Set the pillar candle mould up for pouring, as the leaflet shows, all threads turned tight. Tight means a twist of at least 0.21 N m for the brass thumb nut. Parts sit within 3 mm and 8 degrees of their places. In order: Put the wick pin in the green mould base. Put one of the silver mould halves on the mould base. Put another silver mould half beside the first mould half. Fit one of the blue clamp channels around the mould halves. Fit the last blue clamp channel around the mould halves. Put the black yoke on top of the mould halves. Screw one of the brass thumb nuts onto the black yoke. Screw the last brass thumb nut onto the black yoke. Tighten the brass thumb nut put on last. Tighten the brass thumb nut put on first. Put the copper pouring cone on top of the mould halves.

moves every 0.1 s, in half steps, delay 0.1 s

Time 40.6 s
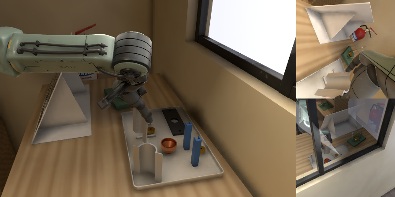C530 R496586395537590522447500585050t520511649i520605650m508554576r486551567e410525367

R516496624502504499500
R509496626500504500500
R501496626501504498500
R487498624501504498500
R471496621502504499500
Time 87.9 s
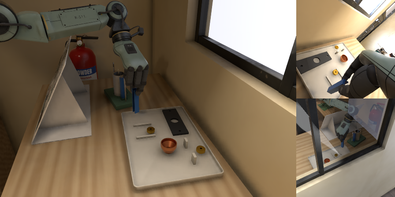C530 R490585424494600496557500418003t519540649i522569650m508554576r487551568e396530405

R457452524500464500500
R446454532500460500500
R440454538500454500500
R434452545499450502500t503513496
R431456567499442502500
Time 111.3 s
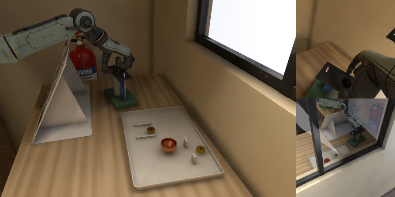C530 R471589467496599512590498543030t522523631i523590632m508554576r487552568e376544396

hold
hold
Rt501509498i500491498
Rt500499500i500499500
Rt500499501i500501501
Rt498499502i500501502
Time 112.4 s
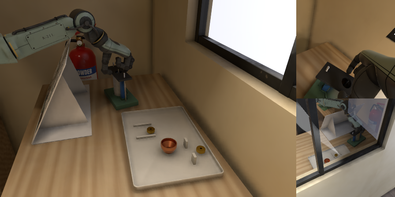C530 R471589467496599512590498543038t520517639i521596641m508554576r487552568e376544396

Ri499501501m500500507r500497508
Rt499500500m500500507r500499506
Rt501499500m500499506
R500498500r500500502
Rm500500502
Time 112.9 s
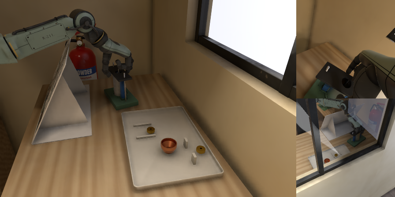C530 R471589467496599512590498543041t519515642i519597643m508553588r487549578e376544396

R500496500m500500501
R500494500r500500501
R500490500
R500488500
R500482500
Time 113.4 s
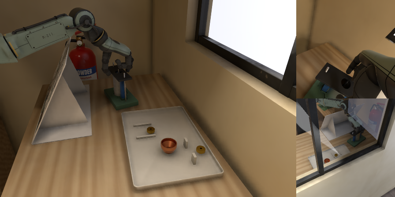C530 R471587467497599512590498543041t520514642i519597643m508553589r487549580e377544396

R500476500
R500476500
hold
hold
hold
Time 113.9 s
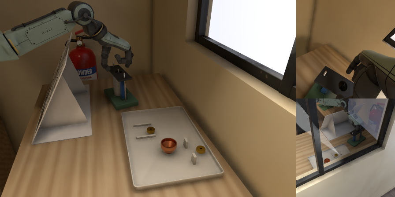C530 R471583467496599512590498543041t520514642i519597643m508553589r487549580e377543396

Ri500502501m500500501
Rt500494504i502508505m499501514
Rt501484506i505518506m498512537
Rt500478505i506519505m499546554
Rt500481501i509518501m501562544
Rt500489499i507509499m502552520
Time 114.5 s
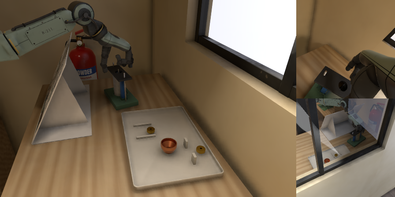C530 R471583467496599512590498543086t520495649i525619650m506580640r487549580e377543396

Rt500495499m502532503
Rm501515499
hold
Rm500502500
R509494484t500507501i500500499m500496500
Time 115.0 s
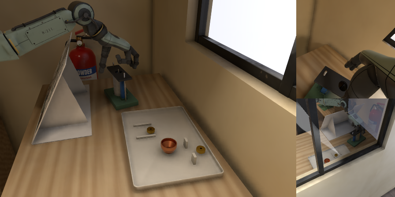C530 R471583467496599512590498543115t520487647i530621650m508625650r487549580e377543396

R530476444498498499500t500511501i500496499m500493500
R548464412496498499500t500512501i500494499m500490500
R552464405496498499500t499511500i500493499m500490500
R552470405496498501500t499510500i500492499m500489500
R556480398494498500500t500510500i500491500m500489500
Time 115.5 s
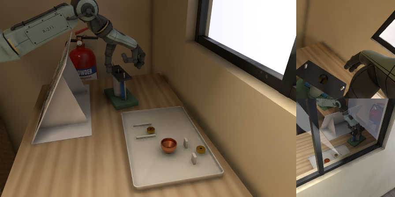C530 R481576448497600509590498544091t520503649i530613650m508613650r487549580e383542390

R557500396492498498500t500511500i501490500m500489500
R552530405494496498500t500511500i501490500m500489500
R546556418494498498500t500510500i500489500m500489500
R541572427495498496500t500509500i500489500m500489500
R537578434495498496500t500508500i500489500m500489500
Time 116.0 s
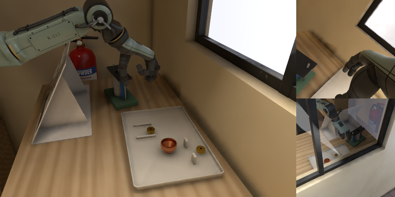C530 R495583422498600504588500547058t519518649i531596650m508595650r487549580e389540382

R533578439t500508500i500494500m500495500
R529576446497498497500t500502500i500495500m500495500
R522580455495498496500t500503500i500496500m500496500
R516574467t500503499m500497499r500500499
R509550486497500497500t500500499i500499500m500499500r500499500
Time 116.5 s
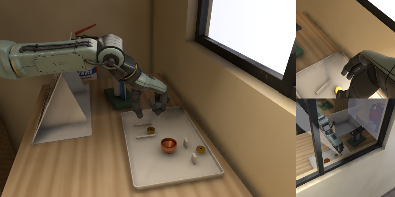C530 R503605406499600501588501548040t519526649i531585650m508585650r487549580e395537377

R501524498t500501500i500499500
R499508502t501507499i499496499m500496499r500500498
Rt500501501i500499500m500499500r500501500
Ri500501500
Rm500502501r500500501
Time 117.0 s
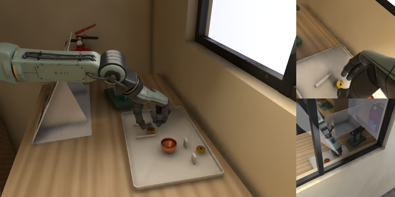C530 R504610405500600499587500548033t520530648i531583650m508583649r487549579e395537377

R499502502t500499500
R499510502
R501518502
R502520501
R500520500
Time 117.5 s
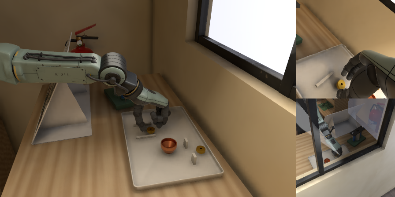C530 R504612405500600499587500548037t519528649i531584650m508584650r487548580e396536378

R500518500
R500512500
hold
hold
R500500500502500501500
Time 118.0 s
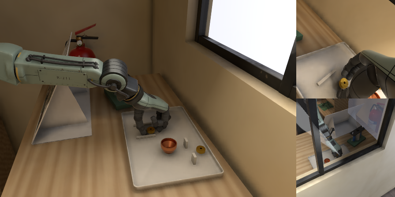C530 R504616405500600499587500548037t519528649i531584650m508584650r487548580e397536378

Rt500501500m500499500
Rt500505500i500496500m500495500
hold
Rt500505500i500495500m500495500
Rt500505500i500495500m500495500
